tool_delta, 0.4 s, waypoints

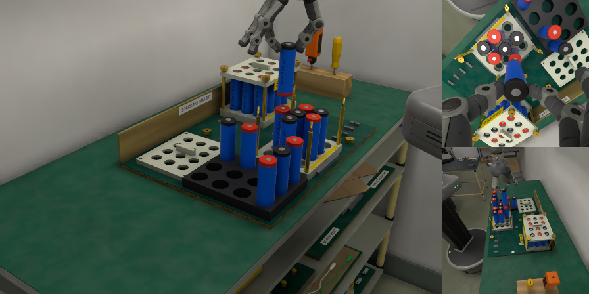R 165 321 1168, -4 100 -1, -98 -4 -19, 30, tips 0 -27 175, 30 94 176, 0 26 177, -30 102 174. Base. Camera 623, 1 45 89, 100 -2 0

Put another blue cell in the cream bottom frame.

R478474517501499499485t500528488i500500500m500459480r500507496 B500500500
